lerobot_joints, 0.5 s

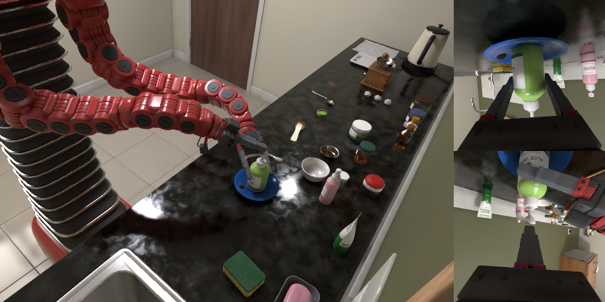R joints 4 23 -22 8 -8 -13 -7, 804 251 173, 71 58 -41, -63 77 0, 0. L joints -4 17 21 10 84 -22 -69, 815 252 68, 77 -49 -41, 54 84 0, 60. Torso joints 705. Camera 1111 -379 774, -42 61 -67, 78 62 8
{"right_j1.pos": 4.1, "right_j2.pos": 23.4, "right_j3.pos": -22.3, "right_j4.pos": 7.5, "right_j5.pos": -8.1, "right_j6.pos": -13.1, "right_j7.pos": -6.5, "right_grip.pos": 0, "left_j1.pos": -3.7, "left_j2.pos": 17.5, "left_j3.pos": 20.9, "left_j4.pos": 9.7, "left_j5.pos": 84.0, "left_j6.pos": -22.4, "left_j7.pos": -69.2, "left_grip.pos": 75, "t1.pos": 704.6}

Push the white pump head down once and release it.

{"right_j1.pos": 5.5, "right_j2.pos": 16.9, "right_j3.pos": -28.3, "right_j4.pos": 16.8, "right_j5.pos": -18.5, "right_j6.pos": -20.9, "right_j7.pos": -19.5, "right_grip.pos": 0, "left_j1.pos": -3.9, "left_j2.pos": 17.4, "left_j3.pos": 21.2, "left_j4.pos": 9.9, "left_j5.pos": 83.7, "left_j6.pos": -22.5, "left_j7.pos": -68.6, "left_grip.pos": 100, "t1.pos": 704.9}
